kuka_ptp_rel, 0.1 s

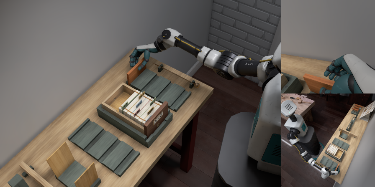R joints 37 32 56 74 -57 -2, 628 -387 944, 23 70 -68, 97 -24 8, 27, tips 15 26 124, 21 68 125, 4 68 125, -13 68 122, -28 70 109. Torso joints 416. Base. Camera 162 649 2123, 25 -58 -78, -94 -34 -6

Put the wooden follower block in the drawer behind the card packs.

GRIP(24.0)
SET_thumb({thumb_x -0.1, thumb_y 2.4, thumb_z 0.0})
SET_index({index_x 0.0, index_y -2.5, index_z 0.0})
SET_middle({middle_x 0.0, middle_y -2.5, middle_z 0.0})
SET_ring({ring_x -0.1, ring_y -2.7, ring_z 0.0})
SET_little({little_x -0.1, little_y -1.7, little_z 0.0})
